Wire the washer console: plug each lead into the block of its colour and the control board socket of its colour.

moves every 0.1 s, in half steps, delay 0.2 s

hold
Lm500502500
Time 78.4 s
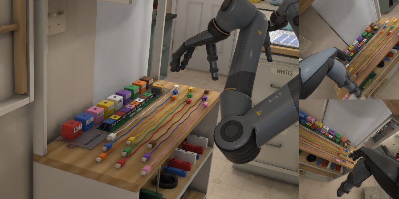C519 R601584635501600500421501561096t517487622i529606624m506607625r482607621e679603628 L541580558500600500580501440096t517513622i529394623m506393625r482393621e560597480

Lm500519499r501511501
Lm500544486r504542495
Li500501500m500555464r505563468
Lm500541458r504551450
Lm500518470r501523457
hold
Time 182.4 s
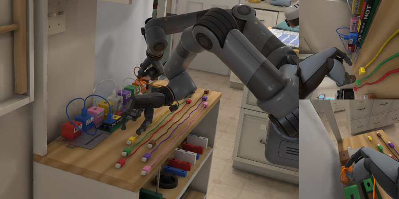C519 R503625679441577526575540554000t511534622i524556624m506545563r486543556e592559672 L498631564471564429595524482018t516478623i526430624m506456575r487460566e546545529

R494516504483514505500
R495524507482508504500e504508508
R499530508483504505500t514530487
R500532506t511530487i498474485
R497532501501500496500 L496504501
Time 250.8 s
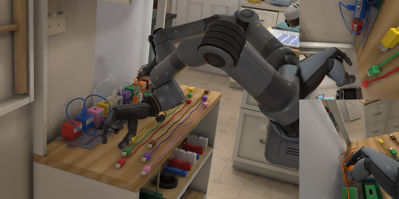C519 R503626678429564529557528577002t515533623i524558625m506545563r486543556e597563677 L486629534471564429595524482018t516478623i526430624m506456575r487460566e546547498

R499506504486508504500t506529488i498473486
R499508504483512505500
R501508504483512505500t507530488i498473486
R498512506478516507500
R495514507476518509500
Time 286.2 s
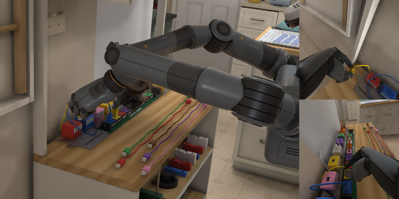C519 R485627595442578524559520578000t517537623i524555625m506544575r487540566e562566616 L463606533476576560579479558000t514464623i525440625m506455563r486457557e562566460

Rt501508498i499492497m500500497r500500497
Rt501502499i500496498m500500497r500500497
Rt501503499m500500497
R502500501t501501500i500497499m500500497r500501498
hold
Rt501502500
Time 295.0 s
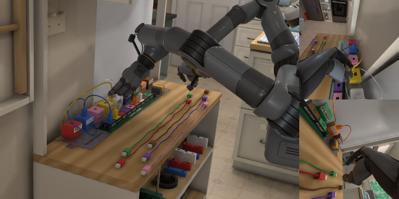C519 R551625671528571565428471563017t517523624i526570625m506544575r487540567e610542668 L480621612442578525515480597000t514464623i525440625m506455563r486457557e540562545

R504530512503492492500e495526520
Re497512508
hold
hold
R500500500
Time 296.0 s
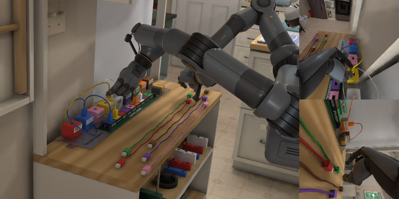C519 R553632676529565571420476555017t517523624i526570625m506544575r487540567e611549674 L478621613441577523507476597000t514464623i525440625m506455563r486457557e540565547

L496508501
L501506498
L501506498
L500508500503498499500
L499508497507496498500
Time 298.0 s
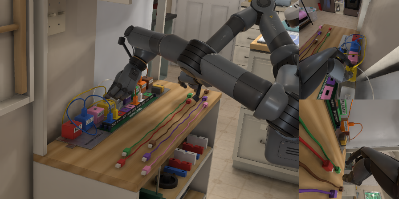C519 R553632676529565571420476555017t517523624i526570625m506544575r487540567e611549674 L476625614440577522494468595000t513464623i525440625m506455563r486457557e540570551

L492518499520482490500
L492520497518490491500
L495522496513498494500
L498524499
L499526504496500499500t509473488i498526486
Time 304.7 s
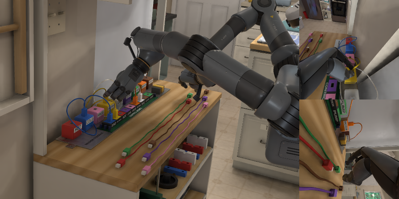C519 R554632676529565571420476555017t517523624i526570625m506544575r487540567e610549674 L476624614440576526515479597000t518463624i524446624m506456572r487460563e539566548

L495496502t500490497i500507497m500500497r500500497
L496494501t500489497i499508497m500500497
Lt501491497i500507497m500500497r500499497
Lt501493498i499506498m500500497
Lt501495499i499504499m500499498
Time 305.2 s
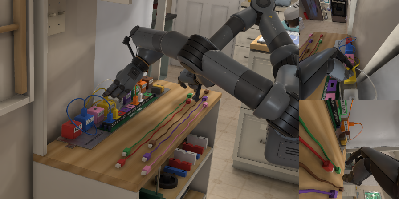C519 R553633676529565570420476555017t517523624i526570625m506544575r487540567e611549674 L475623614441577525515480597000t516461623i524446624m506456567r487459559e540566548

Lr500499500
L498498499t501499499i500500499m500500502r500500502
L498496499t501506500i501494500m500500506r500501505
Lt501510500i501490500m500500506r500500506
L501496498t501510500i501490501m500500506r500500506
Lt500506500m500500505r500501504
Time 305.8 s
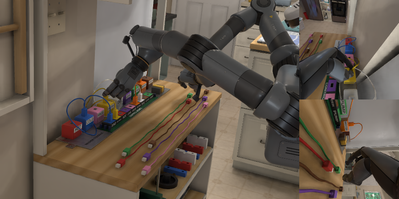C519 R553632676529565570420476555017t517523624i526570625m506544575r487540567e611549674 L475622614441577525515480597000t516465623i524443624m506456569r487459561e540566548

Lr500501503
hold
hold
L502496501t500505500i500495500
L505490498
L516480491
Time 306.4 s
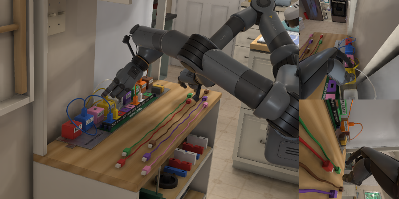C519 R553632676529565570420476555017t517523624i526570625m506544575r487540567e611549674 L475622614441577525515480597011t517473623i525434625m506456575r487460567e540566548

L527470478
L542460453498502499500
L552456431493506495500
L547462421479516488500e511446427
L538472422462528482500
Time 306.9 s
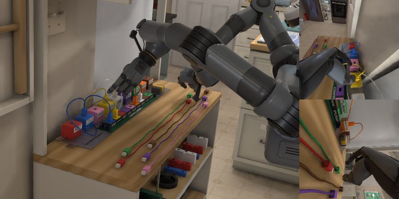C519 R553632676529565570420476555017t517523624i526570625m506544575r487540567e611549674 L484613605442578525517481597018t517477623i526430625m506456575r487460567e540556536

L528482427454532480500
L522490431452534479500
L517496432452534479500
L516500436453534482500
L515504439453534482500
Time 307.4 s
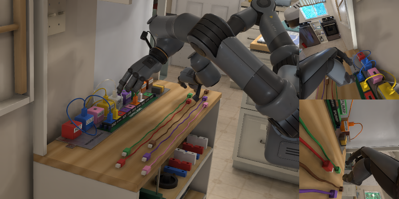C519 R553632676529565570420476555017t517523624i526570625m506544575r487540567e611550674 L492609584461592506545513588018t517477623i526430625m506456575r487460567e543547522

L512508443454534480500
L509512444454534480500
L508516446454534480500
L508520448454534480500
L507522450453534482500
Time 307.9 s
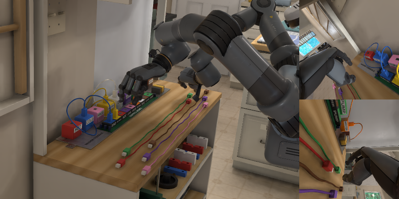C519 R553632676529565570420476555017t517523624i526570625m506544575r487540567e611550674 L495611569473594479571534561018t517477623i526430625m506456575r487460567e546544514

L506524451453536482500
L504530453454536480500
L503536456456534480500e505494491
L504540459455534482500
L504542465457532483500
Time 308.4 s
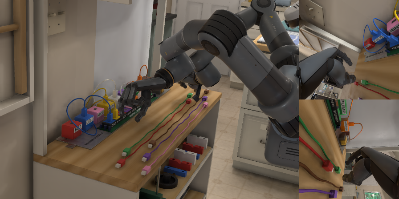C519 R553632676529565570420476555017t517523624i526570625m506544575r487540567e611550674 L497618555477582448591537518018t517477623i526430625m506456575r487460567e547543509

L502546471461528484500
L501548479472520488500
L500542487486512493500
L499526496
hold
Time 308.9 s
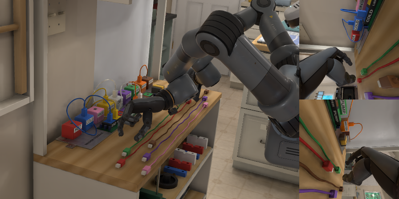C519 R553632676529565571420476555017t517523624i526570625m506544575r487540567e611549674 L497630546471564429596524483018t517477623i526430625m506456575r487460567e546544511

L500498500500500500500
hold
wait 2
R499500497 L501500496 B500500499
R497500497 L502500494 B500500497
R495500496 L500500494500498500500 B500500494
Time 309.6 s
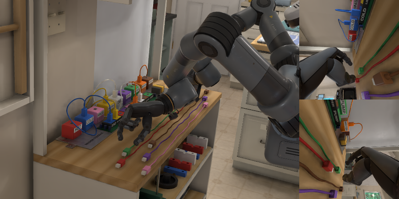C519 R553632676529565570420476555017t517523624i526570625m506544575r487540567e610549674 L497631546471564429596523482018t517477623i526430625m506456575r487460567e545545511

R495500496500498500500 L500500494 B500500490
R493500495 L501500492500498500500 B500500487
R490500492500496500500 L502500488500498500500 B500500485
R485500488500496500500 L502500482500496500500 B500500484
R480500485500494500500 L503500473500494500500 B500500483
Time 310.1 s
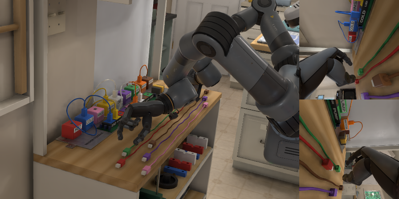C519 R554632677530565570421476556017t517523624i526570625m506544575r487540567e612549674 L497632548470564429595523481018t517477623i526430625m506456575r487460567e544545512

R474500483500494500500 L504500470500494500500 B500500481
R473498480500494500500 L505500468500494500500 B500500479
R473500480500492500500 L503500467500492500500 B500500478
R471500479500492500500 L502500463500492500500 B500500477
R467500478500492500500 L503500461500492500500 B500500477
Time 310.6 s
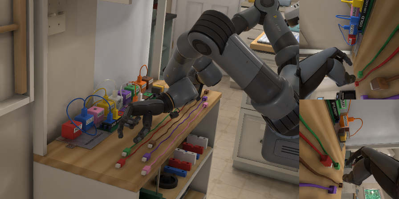C519 R556632678532565570422476558017t517523624i526570625m506544575r487540567e614548673 L497631550469564430595524479018t517477623i526430625m506456575r487460567e542544514

R464500475500490500500 L504500459500490500500 B500500476
R465500473500490500500 L504500457500490500500 B500500476
R464500475500492500500 L504500457500492500500 B500500477
R464500475500492500500 L504500457500492500500 B500500478
R464498475500490500500 L503500456500490500500 B500500478
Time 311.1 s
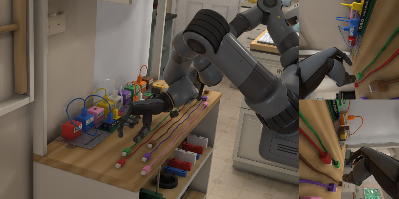C519 R558632679532564569422477558017t517523624i526570625m506544575r487540567e616548671 L497632552468565431595524479018t517477623i526430625m506456575r487460567e539544515

R466498475500490500500 L504500459498490499500 B500500479
R468500476500492500500 L505498461498492499500 B500500481
R469502479500492500500 L505500461500492500500 B500500483
R469500479500492500500 L502500463500492500500 B500500484
R473498480500492500500 L501500466500492500500 B500500486
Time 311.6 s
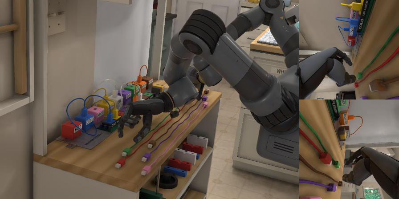C519 R557632679532564569422477558017t517523624i526570625m506544575r487540567e617548669 L497631551468564430595523478018t517477623i526430625m506456575r487460567e536544514

R476500483499494502500 L502500471500494500500 B500500488
R479500486499494502500 L502500475500494500500 B500500491
R481500487 L503500478 B500500494
R485500488500496500500 L502500482500496500500 B500500496
R489500490500496500500 L501500485
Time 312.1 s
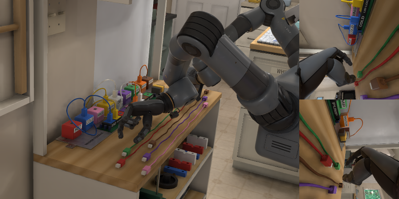C519 R556632678531565570421476557017t517523624i526570625m506544575r487540567e617548667 L497632549469565430595524480018t517477623i526430625m506456575r487460567e535545511

R492500493 L500500489500498500500
R495500496500498500500 L501498492498498499500
R497500497
L501500498
R498500499
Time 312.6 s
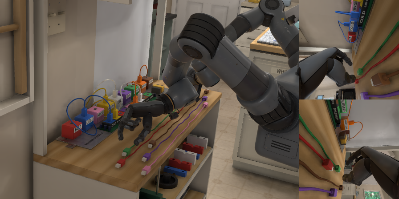C519 R554633677530565570420476555017t517523624i526570625m506544575r487540567e616549667 L497632547471564429595523481018t517477623i526430625m506456575r487460567e535546509

hold
hold
R500502500t500503499 L500502500
R498516499t500508499i499496500 L499516497500498500500t500495500i499505500e487514500
R498530499t500507500 L499528496e478526503
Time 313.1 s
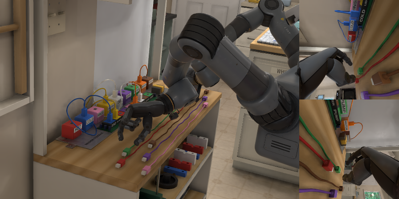C519 R553633676530565570420476555017t517523624i526570625m506544575r487540567e616549666 L497632546471564429596523482018t517477623i526430625m506456575r487460567e536546509

R498534499t500504500i499496500 L498534493500498500500i499505500e480524510
R498532499t500503500i499496500 L499530496t500497500i499505500
R500520500t500504500i499496500 L501520498t500497500i499505500
R502508501i499496500 Lt500497500i499505500
Rt501504500i500495500 L500502500t501497500i499505500
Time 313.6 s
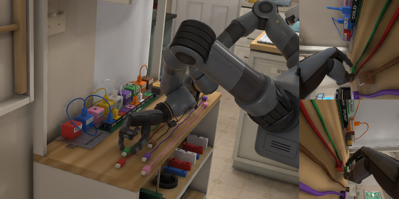C519 R553640676530564570420477555007t517531623i525564625m506544575r487540567e611552666 L497639545472564429596523483009t516472623i525437625m506456575r487460567e531550511

Rt501500500i500499500 Lt501496500i499506500
Rt501503499i500496499r500500499 Lt501496500i500502500
Rt502507498i500493497m500500497r500500497 Li500505498r500500499
Rt502508498i500491497 Lt502492498i499510497m500500498r500500497
Ri499493498m500500497r500500497 Lt502489497i499512496m500500497
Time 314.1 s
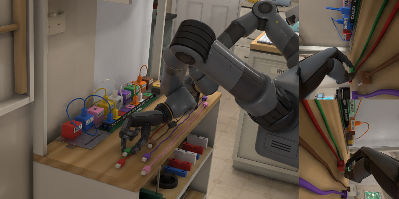C519 R553640676530564570420476555003t516534623i525562625m506544575r487540566e611553666 L497639545472564429596523483005t515470624i525441626m506456575r487460567e531550512

Rt502504499i500496499m500500497r500500497 Lm500500497r500500497
Ri500497499m500500497r500500497 Lm500500497r500500497
R497482501t502507498i500493498m500500497r500500497 L497482501502498501500t504484495i499517493m500500497r500500497
R493452502499500502500t502508498i499491497m500500497r500500497 L497454503t504479493i498521490m500500497r500500497
R485418505491502507500m500500497 L491422514513490507500t504479493i498522490m500500497r500500497
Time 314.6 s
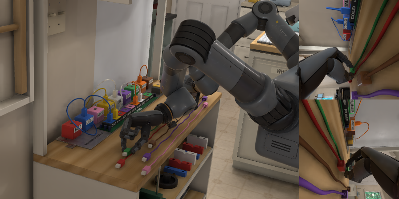C519 R553639676530565570420477555002t516534623i525561625m506544569r487541561e612552666 L497638546472565429596523484002t515468623i524443625m506456570r487460562e532550511

R473396510480508516500t501508498m500500497r500501498 L482400528528480512500t505479493m500500497
R462398517471510524500m500500497 L473400546537472515500m500500497r500499498
R457412525465510526500 L468414561540468518500
R455430533465510528500t502509497i499491497m500501499r500501499 L469432572540466518500m500500497r500499498
R460444537465512528500t502508498m500501499 L475444578542466519500
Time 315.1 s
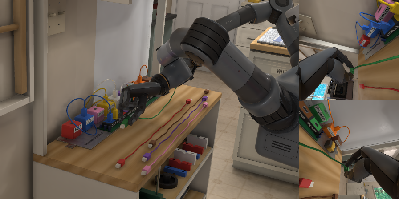C519 R544616679522581554427477565001t516534623i525561625m506544564r487541558e627546670 L491615555477578442593535510001t513468623i524444625m506456566r487459558e537546505

R465456539465512526500t502509497r500501499 L484456583544466520500
R471464541465510526500t502508498 L491466588544468520500m500499499r500499499
R477472543465510528500t503510497i499489496 L497474594542468519500
R482480545465512528500t503512496i499487495 L506480599542468519500e496494579
R487488544465512528500t503510497i499490496 L512486604544468520500e499498580
